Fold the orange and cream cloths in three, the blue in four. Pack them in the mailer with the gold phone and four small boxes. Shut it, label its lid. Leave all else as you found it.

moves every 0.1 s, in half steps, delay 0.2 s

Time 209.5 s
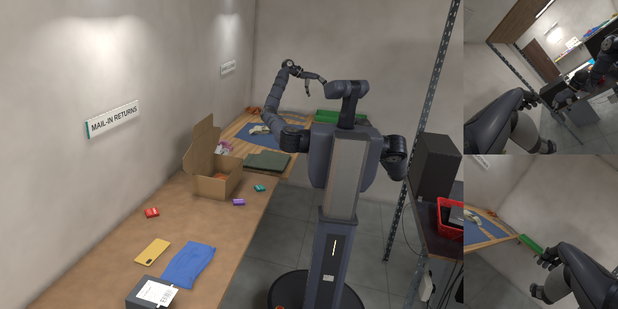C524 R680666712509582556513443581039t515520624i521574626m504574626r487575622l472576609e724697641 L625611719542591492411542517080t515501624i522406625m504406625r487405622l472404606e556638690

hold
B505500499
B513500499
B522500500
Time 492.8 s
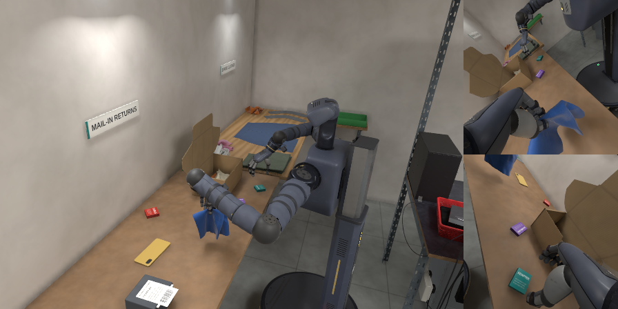C524 R546711656500600500405500470070t515504625i521589626m504589626r487590621l473590608e628666718 L486694537500600500467500406000t515463625i521448626m504448626r488453622l472451609e533664467

hold
hold
hold
hold
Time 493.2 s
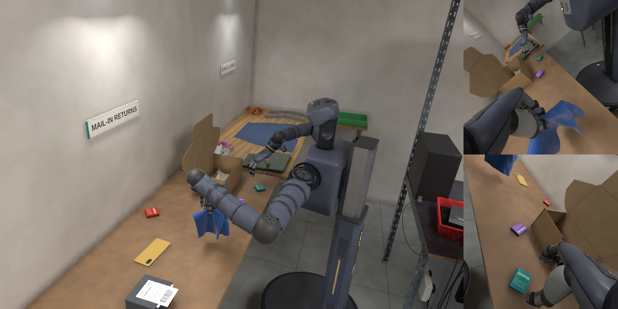C524 R546711656500600500405500470070t515504625i521589626m504589626r487590621l473590608e628666718 L486694536500600500467500406000t515463625i521448626m504448626r488453622l472451609e533664467

hold
hold
hold
hold
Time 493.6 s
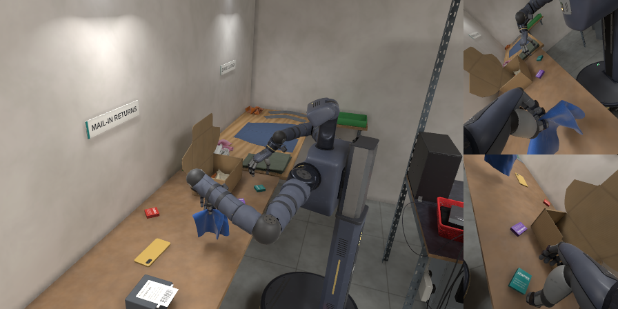C524 R546711656500600500405500470070t515504625i521589626m504589626r487590621l473590608e628666718 L486694536500600500467500406000t515463625i521448626m504448626r488453622l472451609e533664467

hold
hold
hold
L491496526
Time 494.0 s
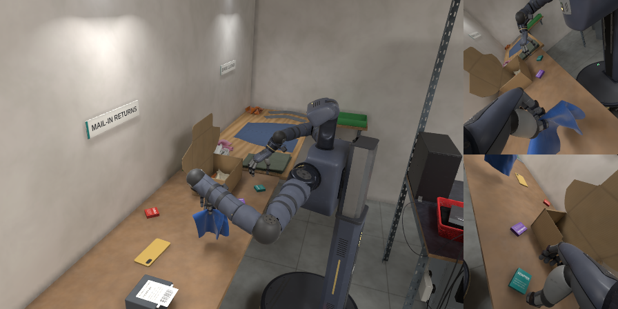C524 R546711656500600500405500470070t515504625i521589626m504589626r487590621l473590608e628666718 L486694536500600500467500406000t515463625i521448626m504448626r488453622l472451609e533664467

L481494550
L475494563
L475494563
L477494562
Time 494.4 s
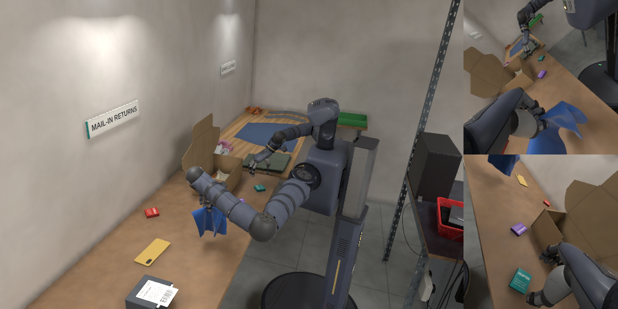C524 R546711656500600500405500470070t515504625i521589626m504589626r487590621l473590608e628666718 L483693543500600500467500406000t515463625i521448626m504448626r488453622l472451609e527662471

L477494560
L477494560
L477494560500498500500e461482539
L477494560e463476541
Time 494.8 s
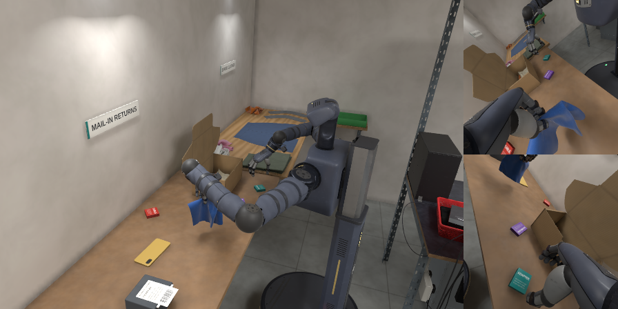C524 R546711656500600500405500470070t515504625i521589626m504589626r487590621l473590608e628666718 L478692557500600500467500406000t515463625i521448626m504448626r488453622l472451609e517659479

L477492560e463480543
L477494560
L479496560
L485498558502500500500
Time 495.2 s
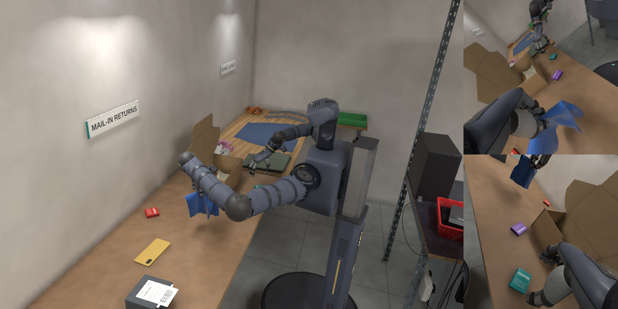C524 R546711656500600500405500470070t515504625i521589626m504589626r487590621l473590608e628666718 L473690570500600500467500405000t515463625i521448626m504448626r488453622l472451609e508655489

L493500556
L495500554
L497500554
L497502554
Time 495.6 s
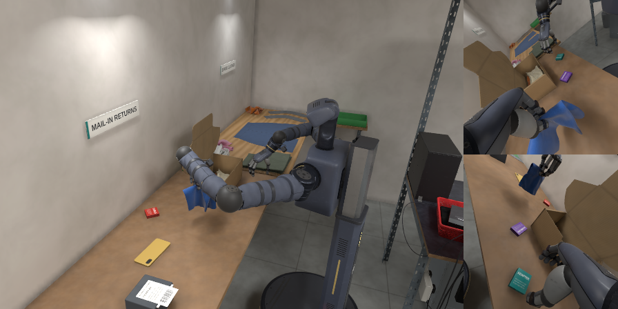C524 R545711656500600500405500470070t515504625i521589626m504589626r487590621l473590608e628666718 L470690583501600500467500405000t515463625i521448626m504448626r488453622l472451609e502653498

L495504554
L495502554e483488540
L497502554
L497500556
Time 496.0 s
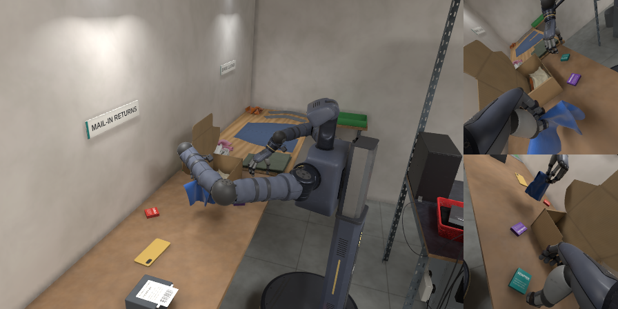C524 R546711656500600500405500470070t515504625i521589626m504589626r487590621l473590608e628666718 L469691595501600500467500405000t515463625i521448626m504448626r488453622l472451609e498652507

L497502554
L501502544
L507504534
L509502528
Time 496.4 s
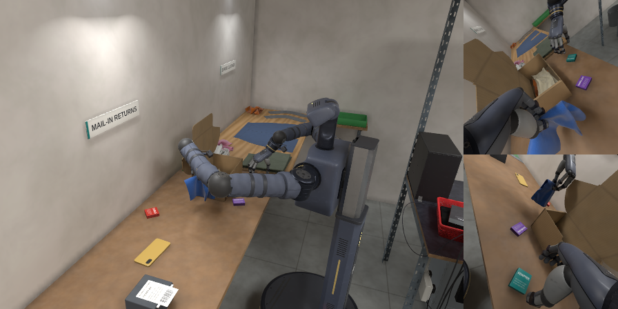C524 R546711656500600500405500470070t515504625i521589626m504589626r487590621l473590608e628666718 L468691606501600500467500405000t515463625i521448626m504448626r488453622l472451609e494651516

L511502528
L509502528e496492520
L509504530
L509502530
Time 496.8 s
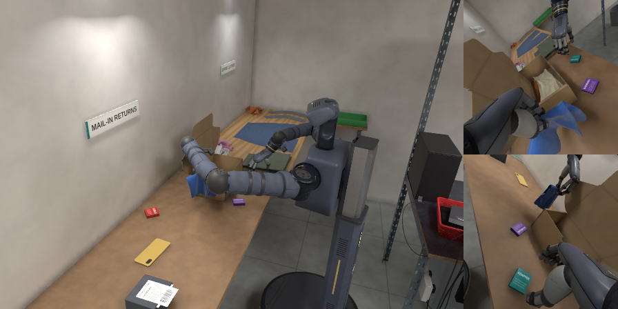C524 R546711656500600500405500470070t515504625i521589626m504589626r487590621l473590608e628666718 L470692612500600500467500405000t515463625i521448626m504448626r488453622l472451609e494651520

L511502530
L509502528
L511502528
L511502528
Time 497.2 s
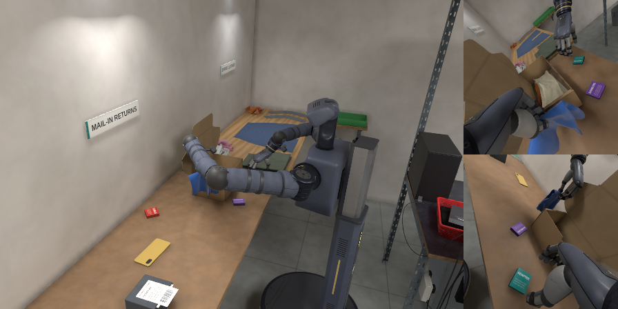C524 R546711656500600500405500470070t515504625i521589626m504589626r487590621l473590608e628666718 L472692619500600500467500405000t515463625i521448626m504448626r488453622l472451609e492650526

L511504530
L509506528
L508508524502500500500
L506510522e498498516
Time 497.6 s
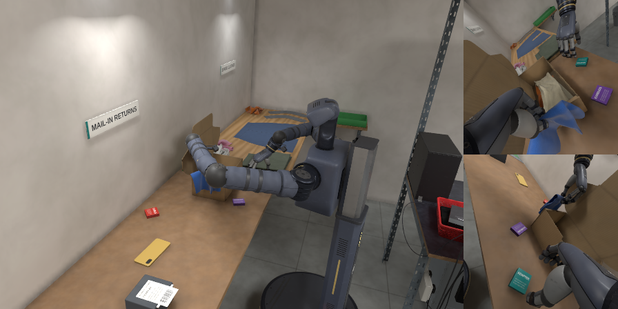C524 R546711656500600500405500470070t515504625i521589626m504589626r487590621l473590608e628666718 L474693625501600500467500405000t515463625i521448626m504448626r488453622l472451609e492650531

L508510522502500500500
L508508524502500500500
L508510524502500500500
L508510524
